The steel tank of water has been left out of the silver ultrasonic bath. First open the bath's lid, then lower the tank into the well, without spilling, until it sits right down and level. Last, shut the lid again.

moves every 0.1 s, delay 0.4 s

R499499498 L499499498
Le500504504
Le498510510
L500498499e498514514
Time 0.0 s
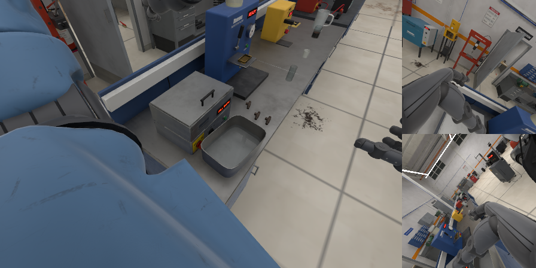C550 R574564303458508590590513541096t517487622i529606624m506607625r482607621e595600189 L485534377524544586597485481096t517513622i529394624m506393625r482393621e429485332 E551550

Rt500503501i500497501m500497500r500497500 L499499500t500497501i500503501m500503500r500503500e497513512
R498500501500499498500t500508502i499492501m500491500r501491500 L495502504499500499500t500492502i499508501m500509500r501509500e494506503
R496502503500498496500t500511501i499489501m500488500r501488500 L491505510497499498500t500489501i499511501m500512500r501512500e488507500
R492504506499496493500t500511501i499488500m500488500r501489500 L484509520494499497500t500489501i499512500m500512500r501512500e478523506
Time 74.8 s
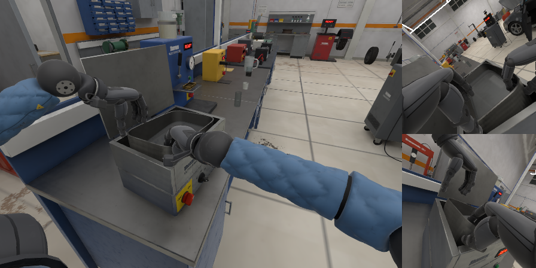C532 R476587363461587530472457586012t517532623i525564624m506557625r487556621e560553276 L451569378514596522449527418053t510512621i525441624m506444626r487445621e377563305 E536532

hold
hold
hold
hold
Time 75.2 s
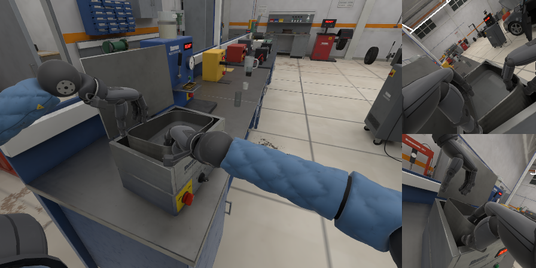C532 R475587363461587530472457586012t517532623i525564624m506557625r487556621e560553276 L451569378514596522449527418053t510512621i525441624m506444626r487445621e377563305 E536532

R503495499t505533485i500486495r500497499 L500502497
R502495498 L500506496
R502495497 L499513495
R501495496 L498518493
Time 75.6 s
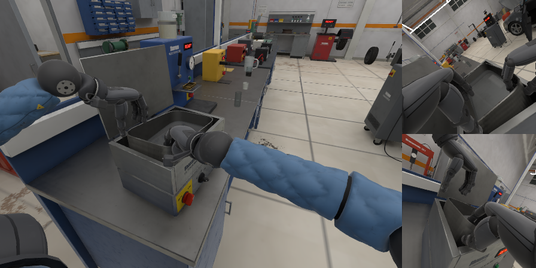C532 R475587363461587530472457586012t517532623i525564624m506557625r487557621e560553276 L451569378514596522449527418053t510512621i525441624m506444626r487445621e377563305 E536532

R500494496 L497520493
R500494496 L498519493e498512489
L498516494
L499513495
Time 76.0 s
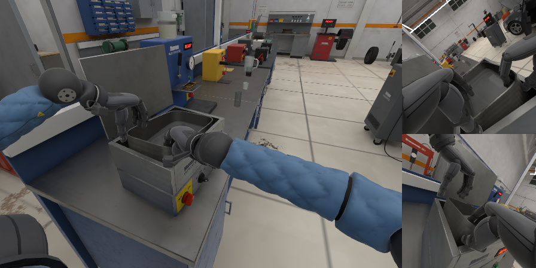C532 R475587363461587531472457586012t517532623i525564624m506557625r487557621e560553275 L450573377514596522449526418053t510512621i525441624m506444626r487445621e376565303 E536532

L499512495
L499510495
L499508495
R502496498 L499506495
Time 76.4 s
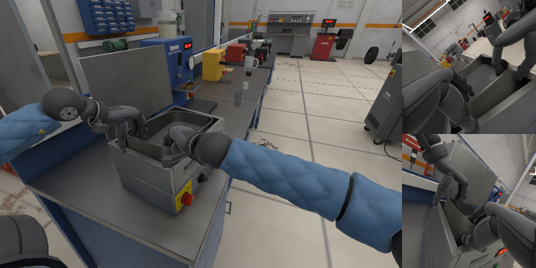C532 R475587362461587531472457586012t517532623i525564624m506558625r487557621e561553275 L449582375514596522449527418053t510512621i525441625m506444626r487445621e375569297 E536532

L499505495r500501500
L499503496
L499501497
hold
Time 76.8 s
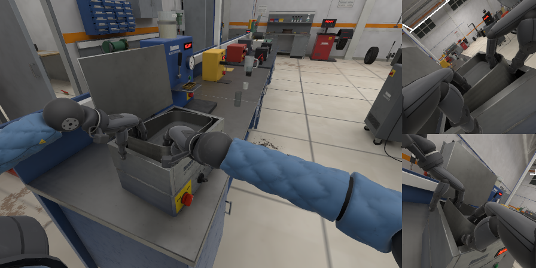C532 R475587362461587531472457586012t517532623i525564624m506558625r487557621e561553275 L449587374514596522449527418053t510512621i525441624m506444626r487445621e374571294 E536532

hold
hold
Li499510496m500507495r500506496
Li499513495m500513493r501513494
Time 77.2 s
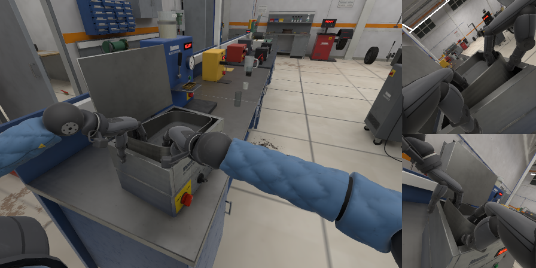C532 R475587362462587531471457586012t517532623i525564624m506558625r486557621e561553275 L448589373514596522449527419053t510512621i525441624m506444626r487444622e374572292 E536532

Ri500485495m500488493r500495498 Li499512495m500512493
Li499507496m500508494
L500497497500500500500i500504497m500504495
Li500503497m500503495
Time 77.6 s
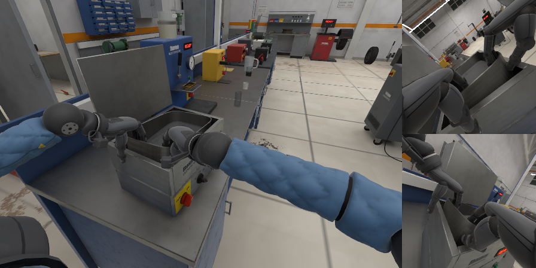C532 R475587362462587531471457586012t517532623i525564624m506558625r486558621e561553275 L448589373514596522448527418048t510512621i524447622m506448623r487445621e374572292 E536532

Li500503497m500504495
Li500503496m500505494
Li500504496m500506493
L499498497i500505495m500507492
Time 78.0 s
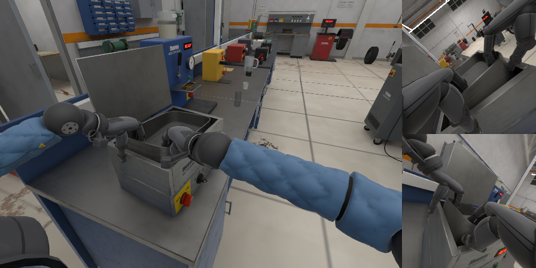C532 R474587361461587530471457586012t517532623i525564624m506558625r486558621e560553275 L448589373515596522448527419038t510512621i523456618m506458616r487450619e374571293 E536532

Li500507494m500507492
Li499508493m500507492
Ri500486495r500494498 Li499509492m500507491
Li499510492m500507492
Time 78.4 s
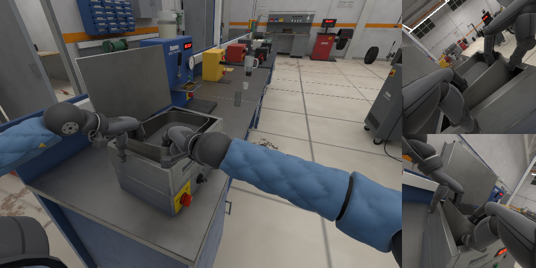C532 R474587361461587530471457586012t517532623i525564624m506558625r486558621e560552275 L448589373515596522448527419036t510512621i523458614m506460611r487453618e374571293 E536532

Li499510491m500507492
Lm500506492r500504497
Lm500505493r500505496
Ri500487496r500494497 Li500497504m500493507r499488505
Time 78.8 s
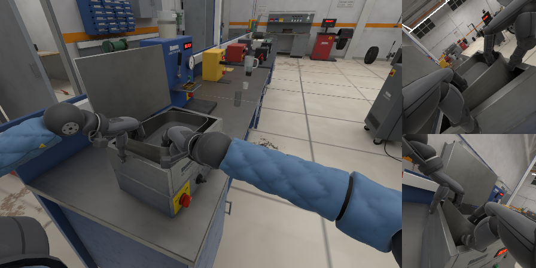C532 R474587361461587530471457586012t517532623i525563624m506558625r486558621e560552275 L448589373514596522448527419034t510512621i523461611m506462608r488455617e374571292 E536532

Li501489507m500490508r499489505
Li501489507m500490508r499488506
Li501488506m500489507r499490503
Li501488505m500488507r499492501
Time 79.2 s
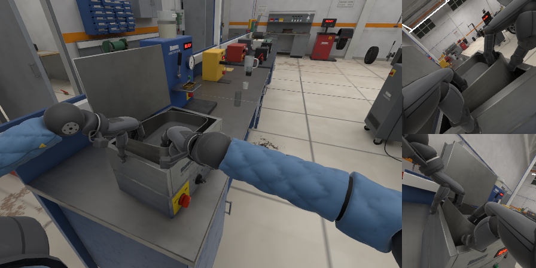C532 R474587361461587530471457586012t517532623i525563624m506558625r486558621e560552275 L448589373514596522448527419032t510512621i523463610m506463606r488457615e374571292 E536532

Li501487505m500488506r499494499
R505496501 Li501487504m500488505r499493499
Li501487503m500489503r499492500
Li501488502m500489502r499491500
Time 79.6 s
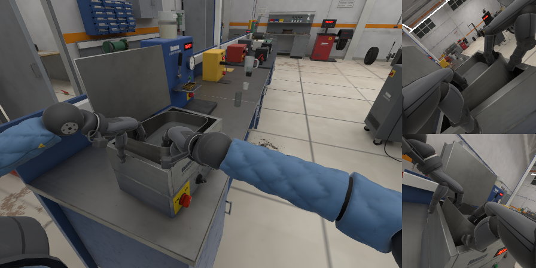C532 R474587361461587530471457586012t517532623i525564624m506558625r486559621e561553276 L448589373514596522448526419046t510512621i524449619m506450617r486442622e374572293 E536532

Li501489501m500490501r499491500
Li501491500m500490501r499490500
Lm500492501
hold
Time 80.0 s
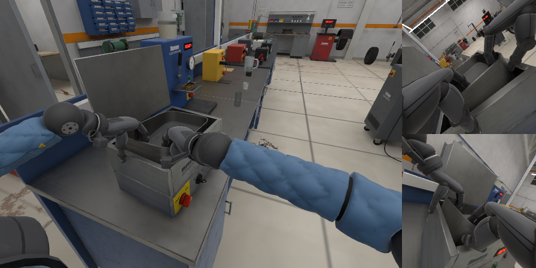C532 R474587361461587530471457586012t517532623i525563624m506558625r486559621e561553276 L448589373514596522448526419062t510512621i525432624m506435623r486433621e374571293 E536532

hold
L500498495499499501500e501503501
L499499491497498502500
L499499488496496502500
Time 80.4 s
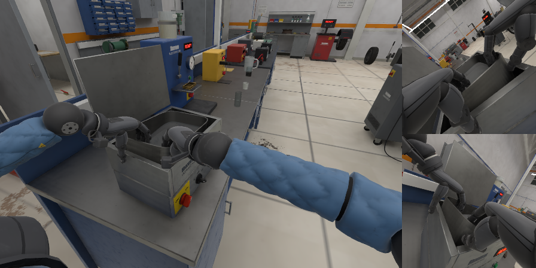C532 R474587361461587530471457586012t517532623i525563624m506558625r486559621e561553276 L448589373514596522448526419073t510512621i526422624m506423625r485422621e374571293 E536532

L499499486495495503500
L499499487496496503500
L499499489497497502500
L500499493
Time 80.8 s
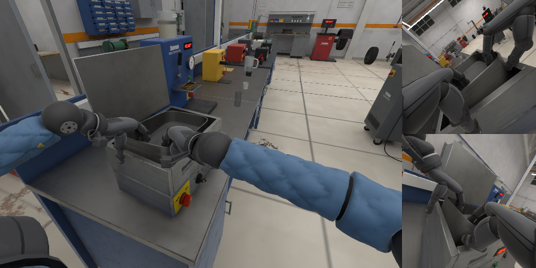C532 R474587361461587530471457586012t517532623i525563624m506558625r486559621e561553275 L448589371512597520450523417074t510512621i526421624m506422625r485421621e374572293 E536532

L501499497499500501500
hold
hold
L500498498
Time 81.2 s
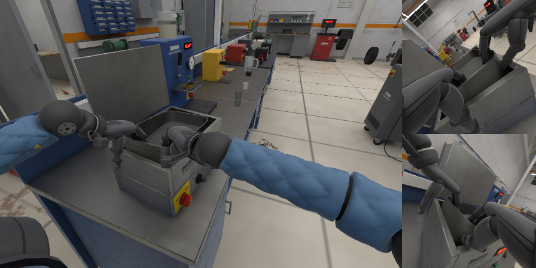C532 R474587361461587530471457586012t517532623i525563624m506558625r486559621e561553276 L447589366508599515454517413074t510512621i526421624m506422625r485421621e374571293 E536532

Lt503481502i499506501m500508501r501508501
Lt504470504r501509500
Lt504471503i499506501m500509500r501509500
Lt504474501i499507501m500510499r501510499
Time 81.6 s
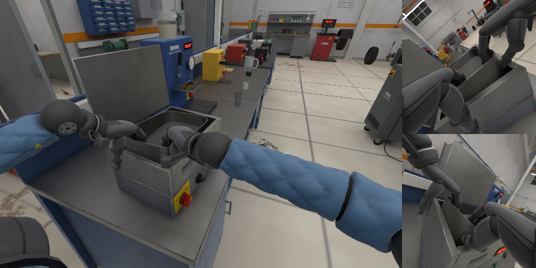C532 R474587361461587530471457586012t517532623i525563624m506558625r486559621e561553275 L447589366507599514454516413074t510512621i526421624m506422625r485421621e374570293 E536532

Lt504476499i499508500m500510499r501510499
Lt504478497i499509499m500510498
Lt505473494i499511498m500510497
Rt507533486i500487496r500494497 Lt505473494i499510498m500511496
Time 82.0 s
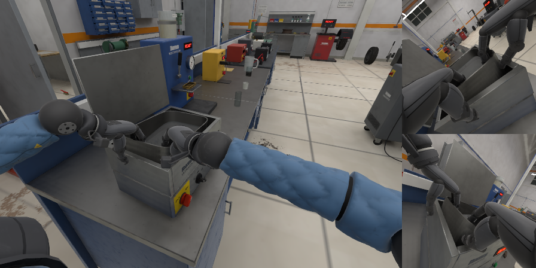C532 R474587361461587530471457586012t517532623i525563624m506558625r486559621e561553275 L447589366507599514454516413037t514483625i526428626m506431625r485429622e374570293 E536532

Li499511498r501508498
R506496500
Lt505473494i499510497
hold
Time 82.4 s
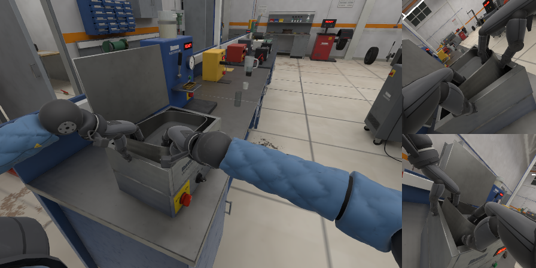C532 R474586361461587530471457586012t516532623i525564624m506558625r486559621e561552275 L447589366507599514453516413021t516474626i525435626m506437625r485431622e374570293 E536532

hold
Lt505472493
Lt506471493
Ri500486495m500486492r500494498 Lt506471492
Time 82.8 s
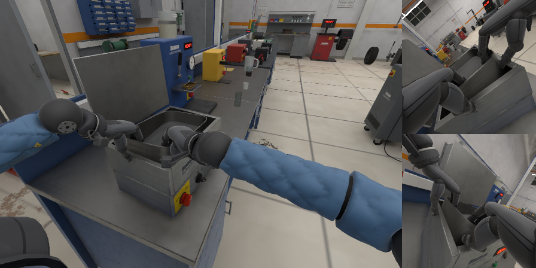C532 R474587361461587530470457585012t517532623i525564625m506558625r486560621e561552275 L447589366507599513453515413021t516474626i525436626m506437626r486431623e374570293 E536532

Lt506470492
Lt506469491r501509497
Lt506469491r501510497
Lt506468490
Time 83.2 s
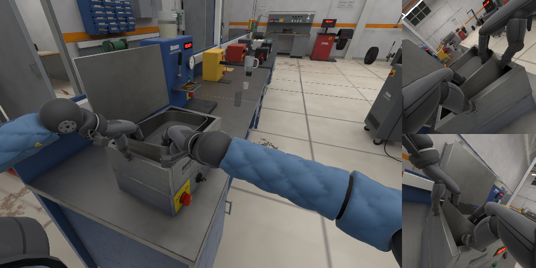C532 R474586361461587530470457585012t517533623i525564625m506558625r486560621e561552275 L447589366507599513453515413021t516473626i525435626m506437626r485430623e374570293 E536532

Lt506468489
Lt506467489
Lt506467488r501512497
hold
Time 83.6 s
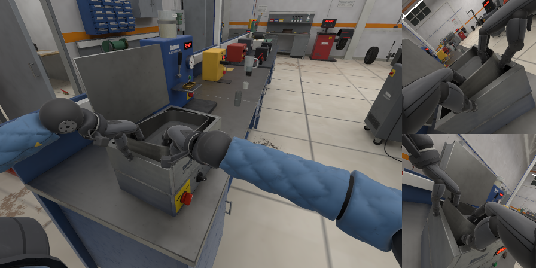C532 R474586361462587530471457585012t517533623i525564624m506558625r486560621e561552275 L447589366507599513453515413020t517471626i525434626m506435626r485429623e374570293 E536532

hold
Lt506467488r501513496
Lt506467487r501514496
hold
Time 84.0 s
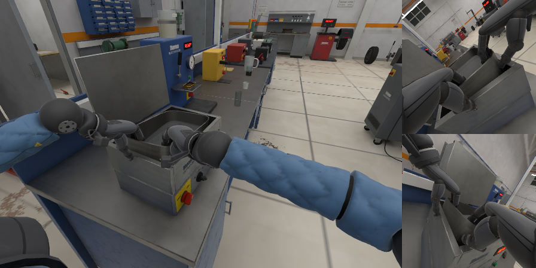C532 R474586361462587530471457585012t517533623i525565625m506558625r486560621e561552275 L447589366507599513453515413019t517470626i525433626m506434627r485428623e374570293 E536532

hold
hold
hold
Lr502514496
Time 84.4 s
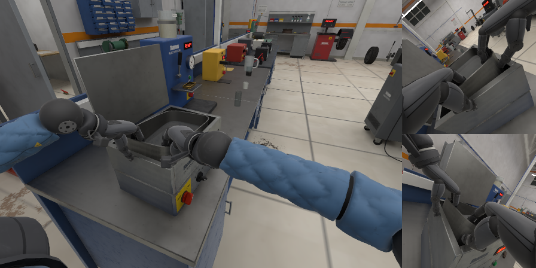C532 R474586361462587531471457585012t517533623i525564624m506558625r486559621e561552275 L447589366507599513453515413019t518469626i525432626m506434627r485428623e374570293 E536532

Lr502515496
hold
hold
hold
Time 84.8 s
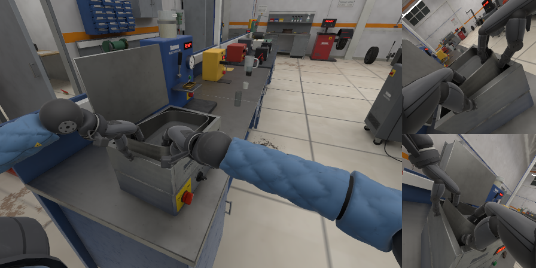C532 R475587361462587530471457585012t517533623i525564624m506558625r486559621e561552275 L447589366507599513453515413019t518469626i525432626m506434627r485428623e374570293 E536532

Li499514497
Lr502515495
hold
Lr502515495
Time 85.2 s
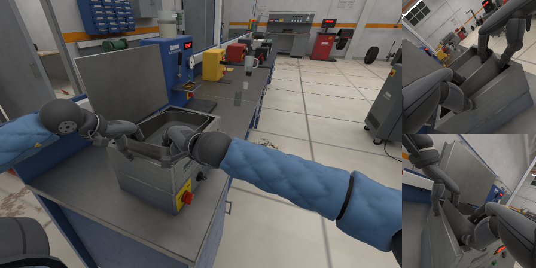C532 R475587361462587530470457585012t517533623i525564624m506558625r486560621e561552275 L447589366507599513453515413019t518469626i525432626m506434627r485428623e374570293 E536532

Lr502515495
hold
Lt505467487m500514494r502516495
Lr502516495
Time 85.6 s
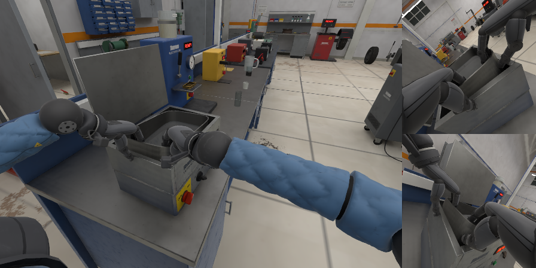C532 R474587361462587530470457585012t517533623i525564624m506558625r486560621e561552275 L447589366507599513453515413019t518469626i525433627m506434627r485428623e374570293 E536532

Lr502516495
Lt504470488r502516495
Lt505468487r502516495
Lr502516495
